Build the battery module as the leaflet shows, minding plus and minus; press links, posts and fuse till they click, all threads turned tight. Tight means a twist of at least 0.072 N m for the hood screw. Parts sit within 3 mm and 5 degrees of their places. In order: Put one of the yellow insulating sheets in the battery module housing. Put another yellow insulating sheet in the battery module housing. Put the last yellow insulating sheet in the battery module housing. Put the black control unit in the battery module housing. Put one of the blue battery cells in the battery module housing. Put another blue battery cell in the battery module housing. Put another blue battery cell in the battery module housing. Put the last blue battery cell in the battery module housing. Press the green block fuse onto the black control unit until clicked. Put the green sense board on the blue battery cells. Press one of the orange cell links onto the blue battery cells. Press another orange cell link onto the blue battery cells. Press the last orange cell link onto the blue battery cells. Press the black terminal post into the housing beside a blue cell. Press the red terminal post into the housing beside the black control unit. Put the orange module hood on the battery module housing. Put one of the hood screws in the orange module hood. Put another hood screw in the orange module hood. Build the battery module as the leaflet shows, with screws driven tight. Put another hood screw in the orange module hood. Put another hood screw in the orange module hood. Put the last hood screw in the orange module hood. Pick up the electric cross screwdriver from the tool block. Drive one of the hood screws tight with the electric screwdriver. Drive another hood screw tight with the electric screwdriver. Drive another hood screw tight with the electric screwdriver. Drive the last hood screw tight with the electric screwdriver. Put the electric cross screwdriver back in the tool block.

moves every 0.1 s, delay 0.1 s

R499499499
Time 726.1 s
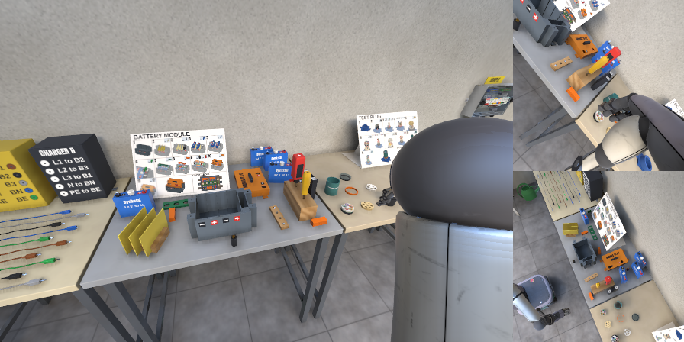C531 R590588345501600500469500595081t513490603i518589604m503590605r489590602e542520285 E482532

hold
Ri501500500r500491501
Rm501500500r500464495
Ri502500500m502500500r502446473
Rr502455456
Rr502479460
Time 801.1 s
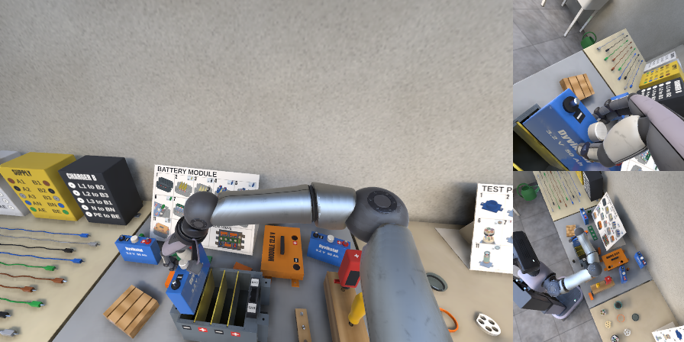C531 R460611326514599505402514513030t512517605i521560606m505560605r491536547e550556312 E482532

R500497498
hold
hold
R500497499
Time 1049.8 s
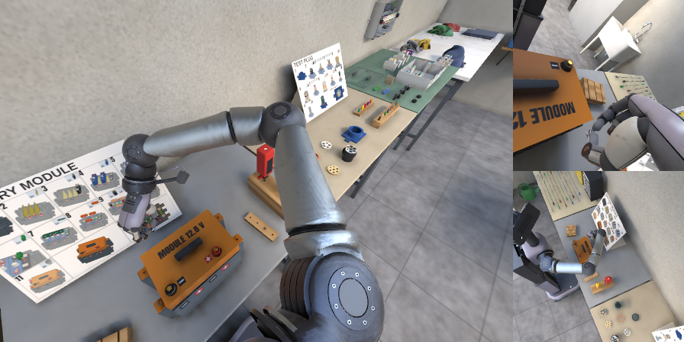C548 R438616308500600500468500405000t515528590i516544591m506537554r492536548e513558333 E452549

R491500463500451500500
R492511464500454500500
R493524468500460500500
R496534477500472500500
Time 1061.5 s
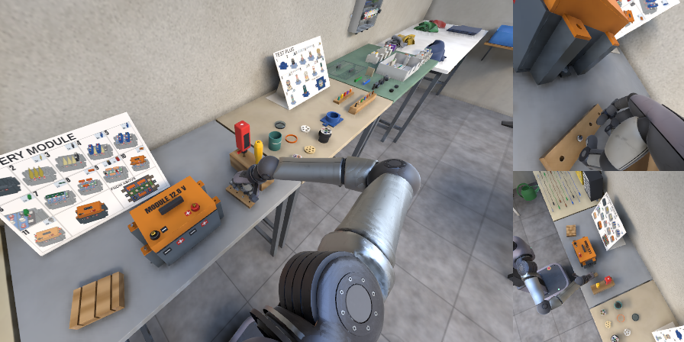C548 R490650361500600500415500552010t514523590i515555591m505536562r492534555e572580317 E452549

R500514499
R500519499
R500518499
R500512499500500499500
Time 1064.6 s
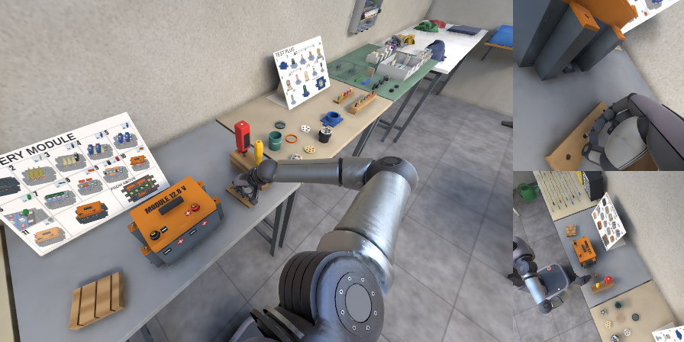C548 R490652361500600500415500553000t515528590i516545591m505537554r492535549e571580318 E452549

R452443497500510500500
R438449496500513500500
R429457496500514500500
R429463495500514500500e435457530
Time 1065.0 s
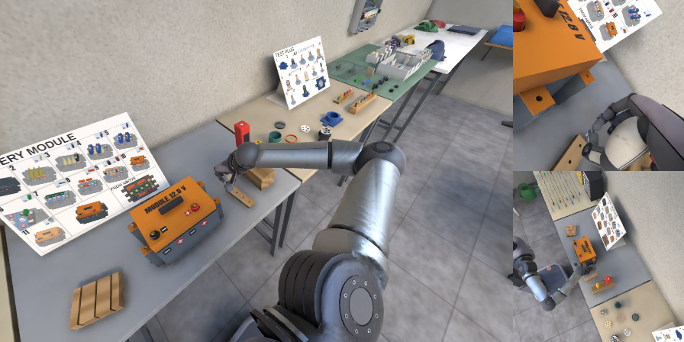C548 R474633360500600500422500563000t514528591i516544592m505537554r492536548e565574324 E452549

R442479495500512500500e443469521
R459495496500509500500e458484513
R479504497
hold
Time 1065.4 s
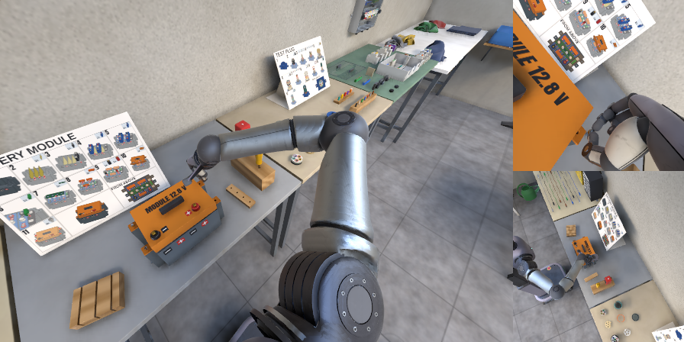C548 R457627359501600500430501572000t514528591i516544592m505537554r492536548e546562332 E452549

R498501499
hold
hold
hold
R500502499498500501500
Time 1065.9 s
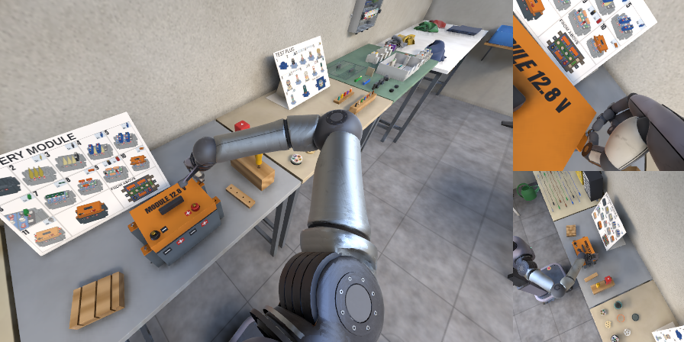C548 R455628359500600500432500573000t514528591i516544592m505537554r492536548e543562333 E452549

R500504500497500502500
R500506500495500502500
R500506500495500502500
R500506500494500502500
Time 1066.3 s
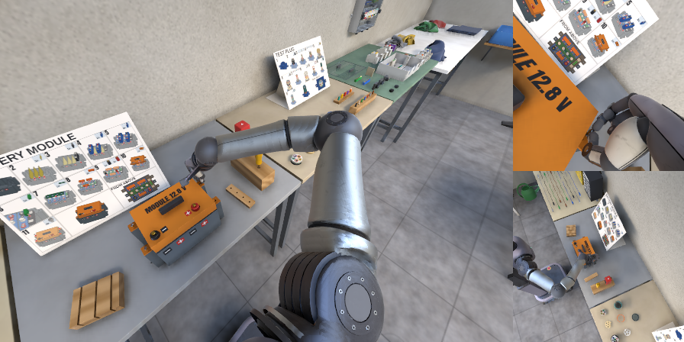C548 R455629359498600496431502573000t514528591i516544592m505537554r492536548e543562333 E452549

R500506500495500502500
R500505500496500501500
R500504500
R500503499
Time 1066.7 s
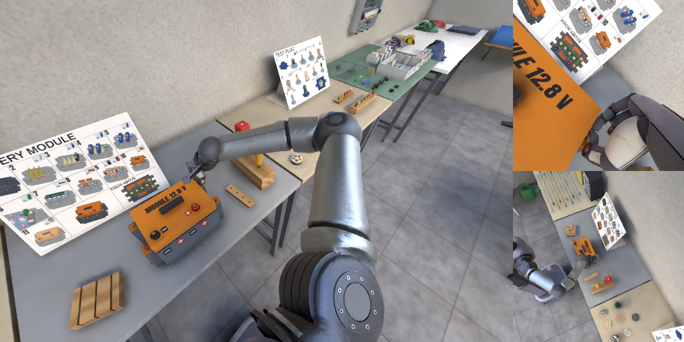C548 R455631359497599490431505573000t514528591i516544592m505537554r492536548e543563333 E452549

R500502499
R500502499
R500502499
R499503499
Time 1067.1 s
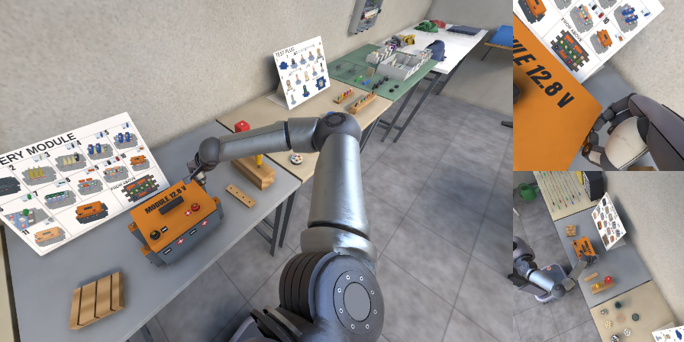C548 R455632359497599490431505573000t514528591i516544592m505537554r492536548e543563333 E452549

R499503499
Rt500504499i500497499
hold
R500501499
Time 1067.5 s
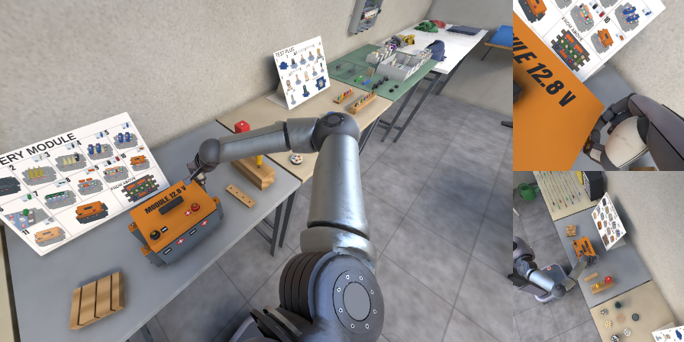C548 R455633359497599490431505573000t514532589i516541590m505537554r492536548e542563333 E452549

hold
R499500499
hold
Rt501504499
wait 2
Ri501497498
Rt500502499i500499499m500500501r500499501
Rt500497500i499506500m500501503r500499504
Rt500493501i498513501m500500505
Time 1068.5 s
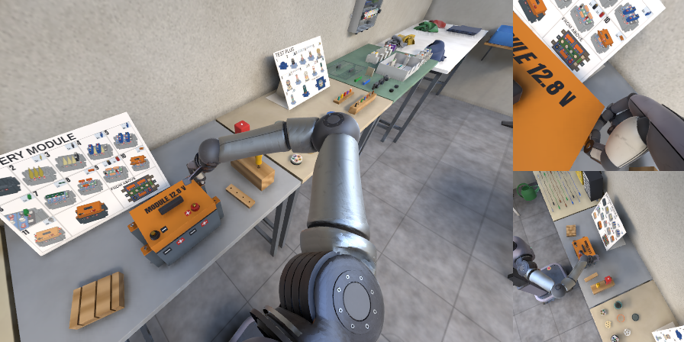C548 R454633359497599490431505573000t514532590i517541590m505537555r492536548e542563333 E452549

Rt500492501i498513501r500499505
Rt501491502m500500503r500499504
Rm500500502r500499504
Rm500500502
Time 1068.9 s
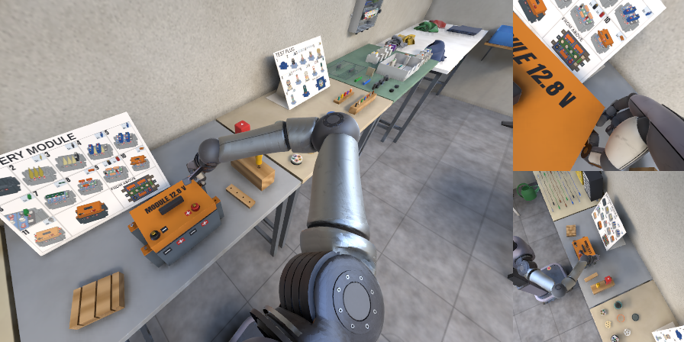C548 R454633359497599490431505573008t514525590i515554591m505537559r492534553e542563333 E452549

Rt499500500
Rt499501499
Rm500500501
Rt500501500
hold
Rm500499501
R500499499
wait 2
R501499499
hold
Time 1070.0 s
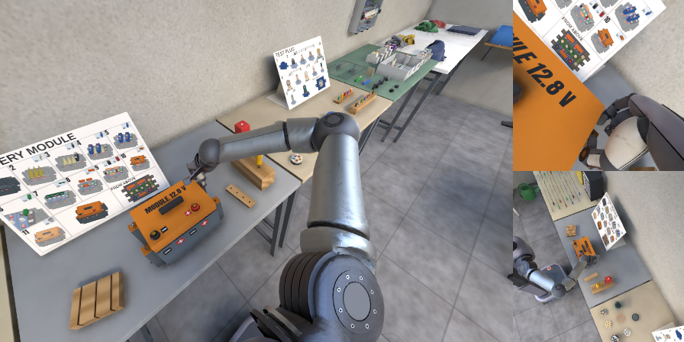C548 R455633359497599490431505573010t514523591i514555592m505536563r492534556e542563333 E452549

hold
hold
R500486498
R500470498
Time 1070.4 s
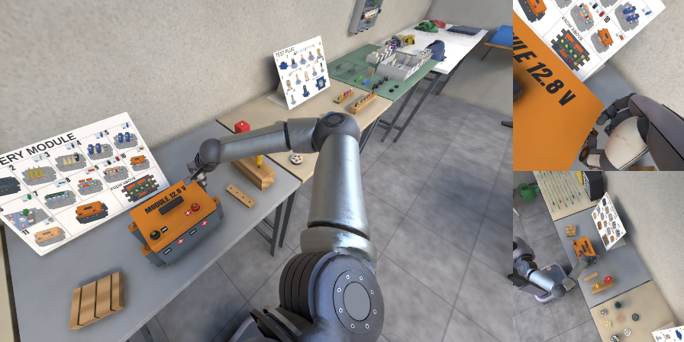C548 R455633359497599490431505573010t514523591i514555592m505536563r492534556e543563333 E452549

R499448498
R497437495501500499500
R488441479505500496500
R478457460510499491500e475473499
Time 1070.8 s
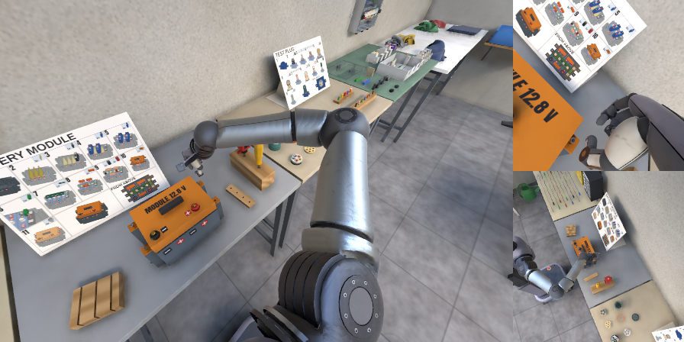C548 R455620359497599490432505573010t514523591i514555592m505536563r492534556e545560332 E452549

R467482442514499487500e452468500
R461501433517499484500e431467498
R459514429518500484500e415470492
R459518428518500484500
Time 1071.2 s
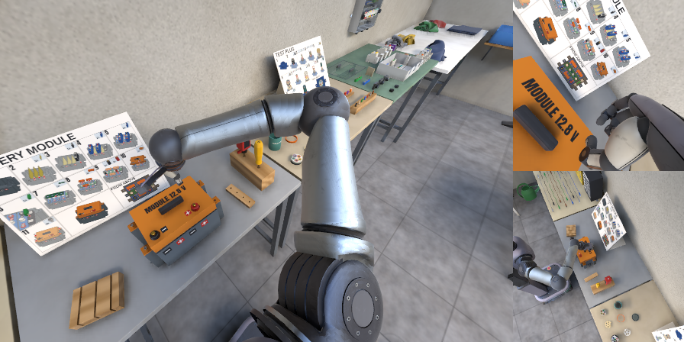C548 R446610344509599504431504573010t514523591i514555592m505536563r492534556e532550332 E452549

R459520428518500484500
R459521428518499484500e397493458
R460525429517499484500e401506449
R463533433516499485500e410520444
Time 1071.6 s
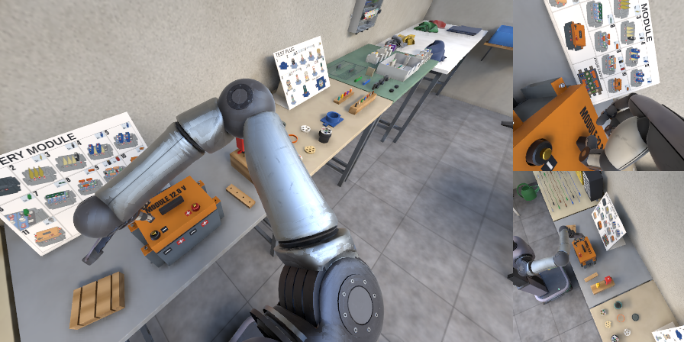C548 R431617318530592527432501573010t514523591i514555592m505536563r492534556e499543323 E452549

R471548448512499489500e427533450
R481563464508499493500e446544462
R491571481504499496500e464549476
R497570492e476547484
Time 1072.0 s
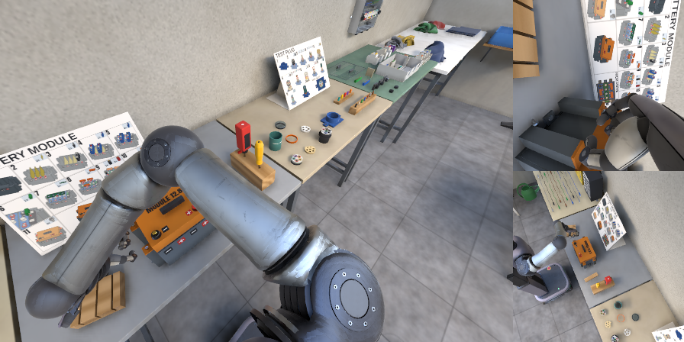C548 R422634303541582539432500573010t514523591i514555592m505536563r492534556e473552307 E452549

R499558498e485540490
R500542499
R500524499500500501500
hold
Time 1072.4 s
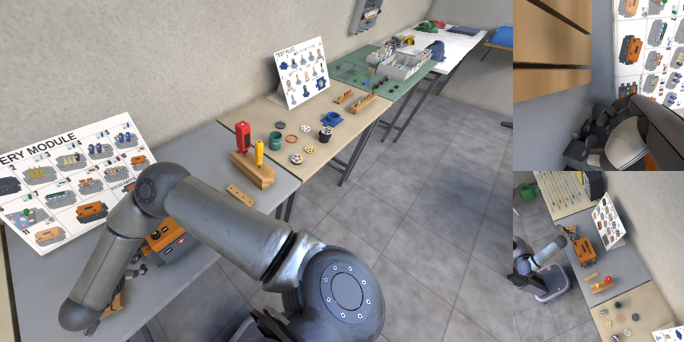C548 R421651301542582539431500573010t514523591i514555592m505536563r492534556e466566302 E452549

R501503500
hold
hold
hold
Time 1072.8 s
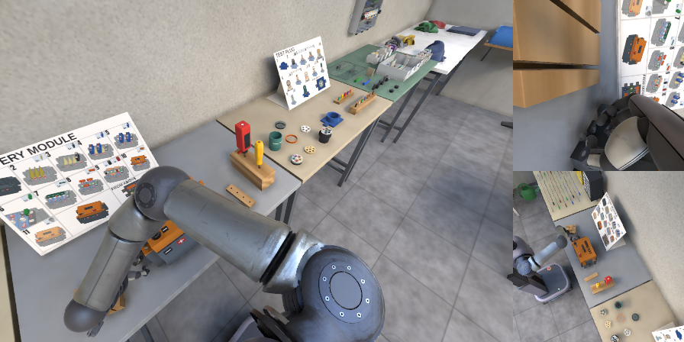C548 R421654301542582539431500573010t514523591i514555592m505536563r492534556e465568302 E452549

R504504503500498500500
R507509507500496500500
R509513509500495500500
R508513508500496500500
R505509504
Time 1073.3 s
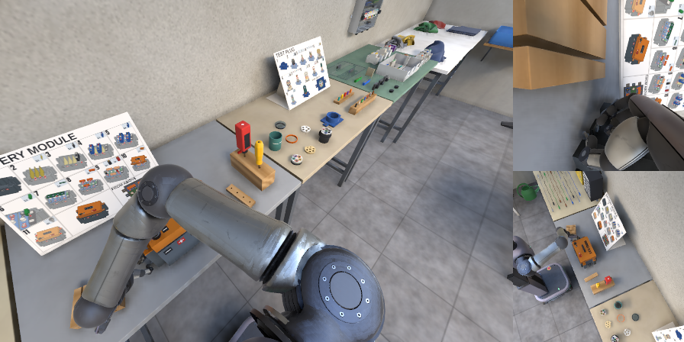C548 R423657303540582541429500570010t514523591i514555592m505536563r492534556e466568303 E452549

hold
hold
R501500500
hold
hold
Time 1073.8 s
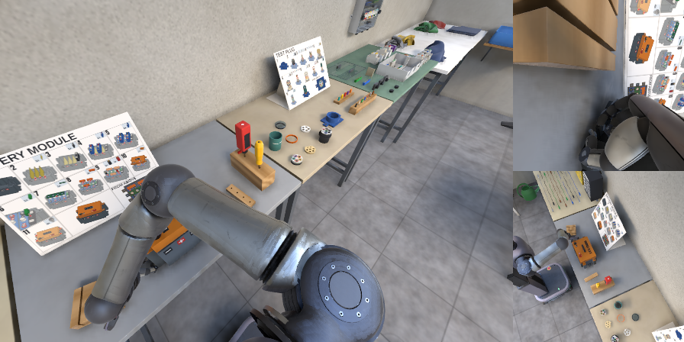C548 R424659305540582542428500569010t514523591i514555592m505536563r492534556e467569304 E452549

R501500499
hold
R501501499
hold
R500502499
hold
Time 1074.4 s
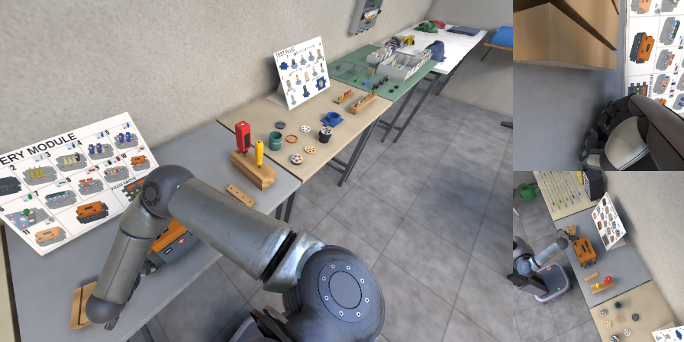C548 R424660305540582541428500569010t514523591i514555592m505536563r492534556e467569304 E452549

R500501499
R501499499r500500499
hold
hold
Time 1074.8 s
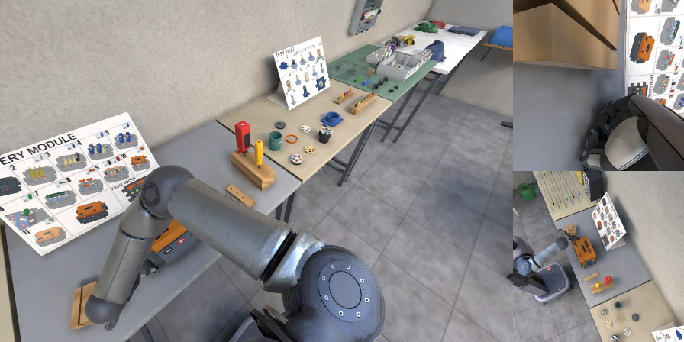C548 R424660305540582541428500569010t514524591i514555591m505536563r492534556e466570304 E452549

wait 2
Rt501501499
R500499499
R500499498t501500500
R500499497
Rt500499500
Rt500504500i501495500
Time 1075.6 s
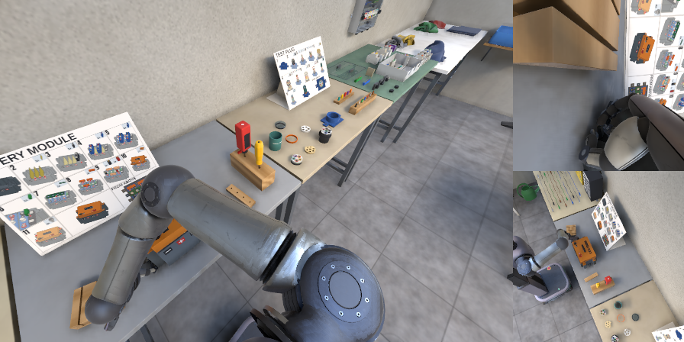C548 R424660304540582541428500569009t515524590i514555591m505536563r492534555e466570304 E452549

Rr500500501
R501500499i501495500
Ri500495500
Rt499501500i500495500
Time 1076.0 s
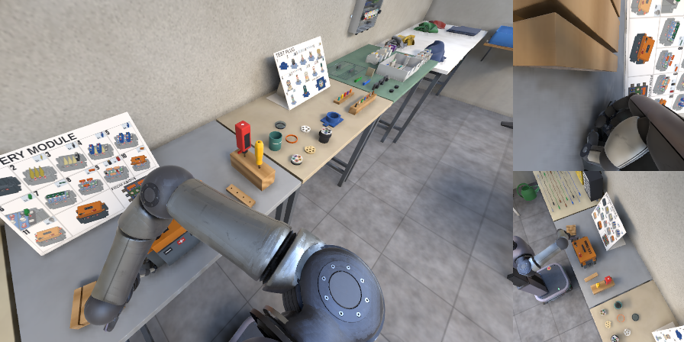C548 R424660304540582541428500569004t515527590i515551592m505536562r492534556e466570304 E452549

Rt499501500i500495500
Rt500497500i501495500
Rt500496500i501495500
Rt500502499i500498499m500500499r500500499
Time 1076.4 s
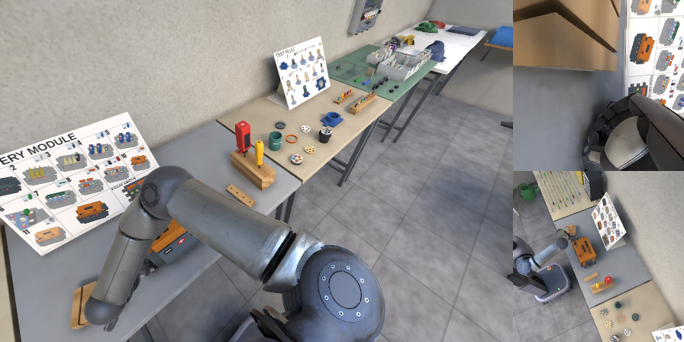C548 R424660304540582542428500569001t515527590i516545592m505536562r492534556e466570304 E452549

Rt500506498i500498498m500500497r500500497
hold
Rm500500497
Rt500503500i500499500m500500497r500500498
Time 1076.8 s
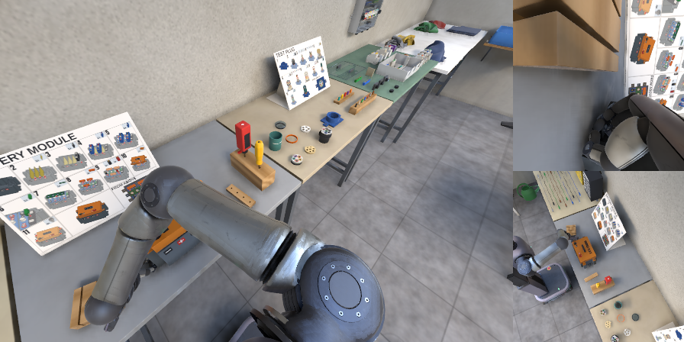C548 R424660304540582541428500569000t514530589i516543590m505536560r492534554e466570303 E452549

Ri500498500r500500498
Rm500500497r500500498
R501499499500500501500t501503499i501497499r500500498
Rm500500498r500500498
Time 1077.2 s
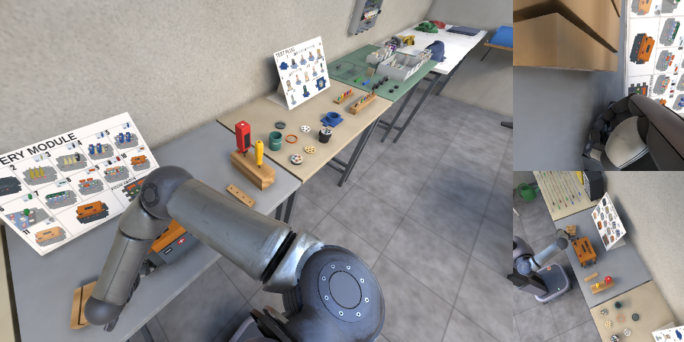C548 R424660304540582541428500569000t514531590i516543591m505536557r492535552e466570304 E452549

Rm500501499r500500498
R500500499t501501499i500498499r500501499
R497499496m500500501
R493498491r500500501
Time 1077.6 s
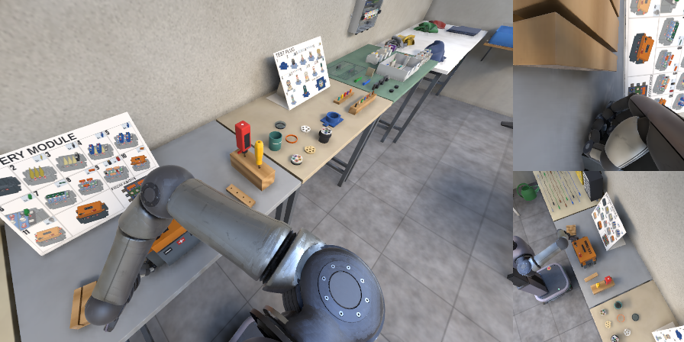C548 R424660304539582541428500569000t515531590i517543591m505537555r492535549e466570304 E452549

R491496487499500501500t500502500i500499500
R491495484498500502500t500502500i500499500m500500501
R494496484496500504500
R497497487496500504500t500503499i500498499
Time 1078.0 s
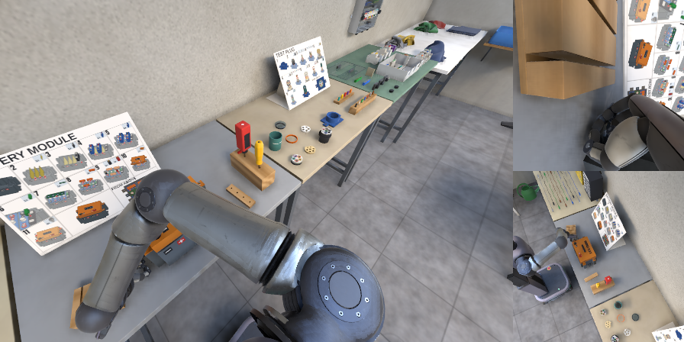C548 R421659300538583540428500569000t515532590i516542591m505537556r492535550e465570302 E452549

R500498492497500503500t500503499i500497499
Rt500503499m500501499r500500499
Rt501504498i501497498m500501498
Rt500502499i500498499m500500499
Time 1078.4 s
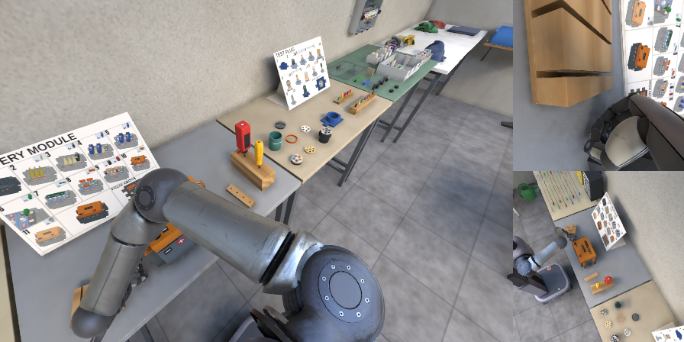C548 R421658297535586537428500569000t515533590i516542591m505537557r492535550e465569301 E452549

Rt500501499i500499499
Rt500497500i499505500m500500502r500500503
Rt500493501i499511501m500498504r500499505
Rt500492501i498512501m500500506
Rr500499504
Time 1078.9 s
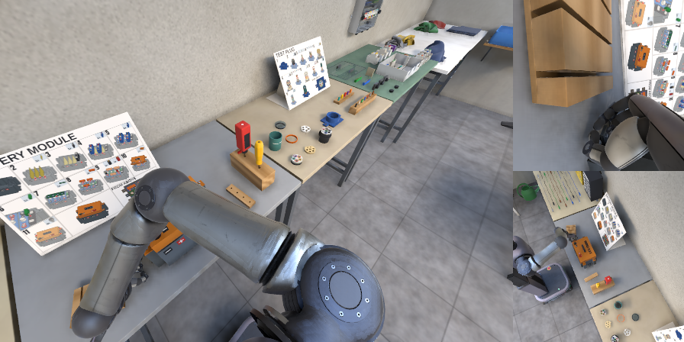C548 R421658297535586537428500569001t515529590i515548591m505536558r492534553e465569302 E452549

Rm500501503r500500502
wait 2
R501500501501500499500
R502500504502501498500
R503500507504502496500
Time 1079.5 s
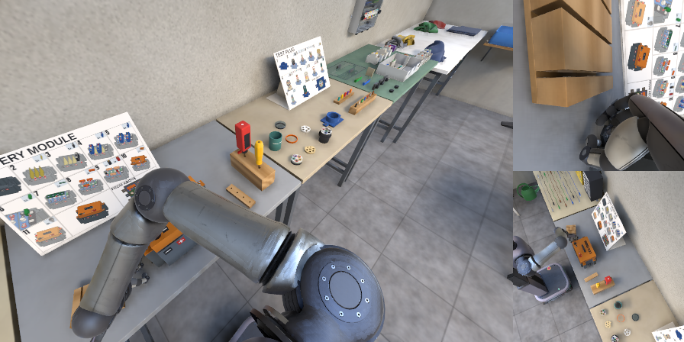C548 R421658297535586537428500569009t514524591i514555592m505537562r492534556e465569301 E452549

R503500509505502496500
R504500509505502495500
R504500509505502496500
R504500509504502495500
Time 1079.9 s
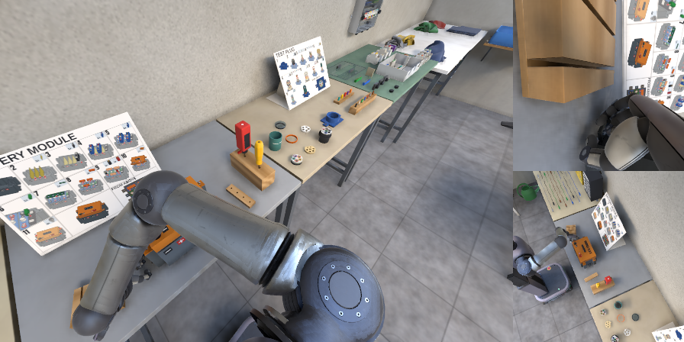C548 R422658300540582541429500571009t514524591i514555592m505537562r492534556e464570300 E452549

R504500509505502496500
R503499508504502496500
hold
hold
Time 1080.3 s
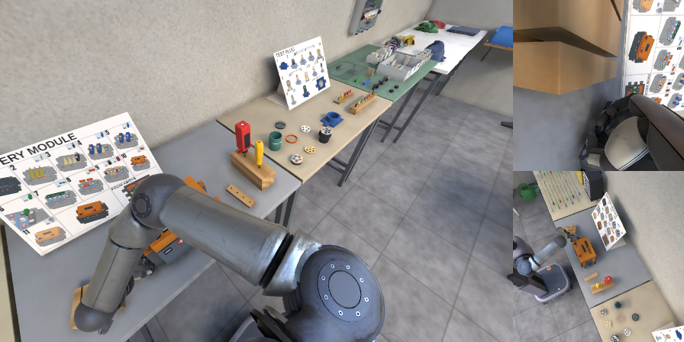C548 R423658303545578543431500572009t514524591i514555592m505537562r492534556e464571300 E452549

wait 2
R501500500
R503501502
R504502503
R503502503
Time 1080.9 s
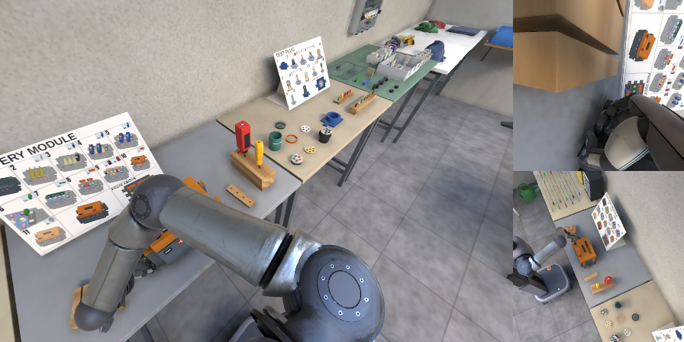C548 R424658304546577544431500573009t514524591i514555592m505537562r492534556e464571300 E452549

R502502501
hold
R501501499
R500501499
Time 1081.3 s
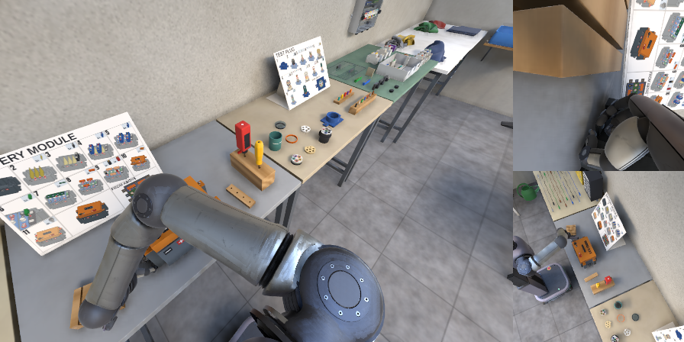C548 R425659305546577544431500573009t514524591i514555592m505537562r492534556e464571300 E452549

hold
R500501499
R500499499
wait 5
R501500500
R501501499t500504500i500495500
Rt500505500i501495500
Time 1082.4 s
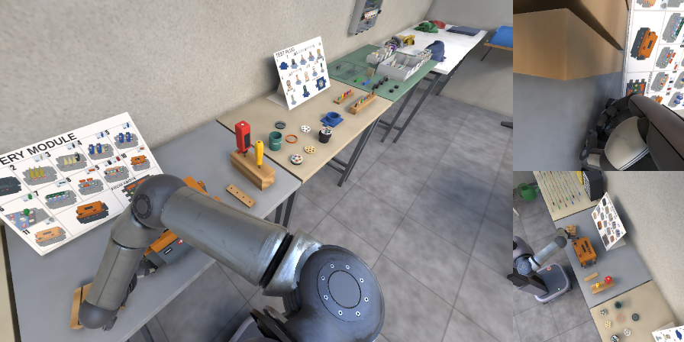C548 R424659305546577544431500573009t514524591i514555592m505537562r492534556e464571300 E452549

Ri501494500
Ri501495500
Ri500495500
R501501499t500501500i500495500
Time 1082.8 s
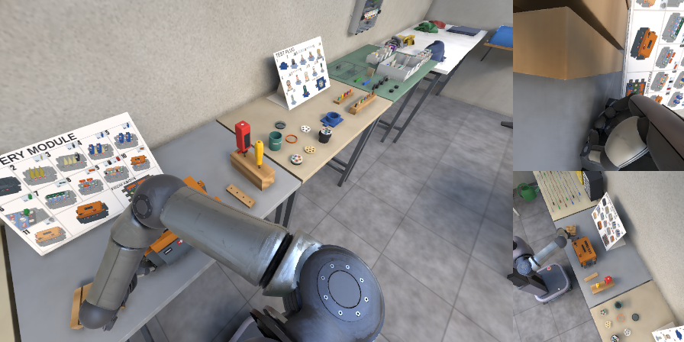C548 R424659305546577544431499573002t514529591i515549592m505537562r492534556e464571300 E452549

Rt500503500i500495500
Rt500504500i501495500
Rt500501499i500498499
Rt501504497i501496497m500500498r500500498
